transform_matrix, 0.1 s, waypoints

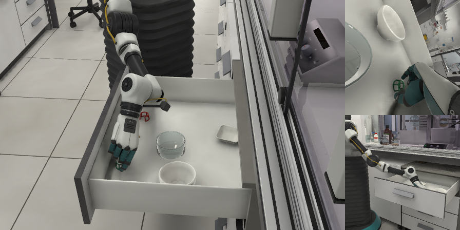R 563 -539 23, -19 -32 -93, 85 -52 0, 26, tips 15 18 124, 15 76 125, 6 44 74, -10 40 66, -22 39 60. Camera 1294 -947 776, -63 52 -58, 64 77 -1
matrix: 0.483 0.854 -0.193 0.563 0.791 -0.520 -0.323 -0.539 -0.376 0.003 -0.927 0.023; gripper: 0.026; thumb: 0.015 0.018 0.124; index: 0.015 0.076 0.125; middle: 0.006 0.044 0.074; ring: -0.010 0.040 0.066; little: -0.022 0.039 0.060

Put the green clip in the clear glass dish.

matrix: 0.480 0.854 -0.199 0.563 0.793 -0.519 -0.319 -0.540 -0.376 -0.005 -0.926 0.023; gripper: 0.020; thumb: 0.015 0.023 0.124; index: 0.015 0.072 0.125; middle: 0.006 0.043 0.074; little: -0.021 0.039 0.060
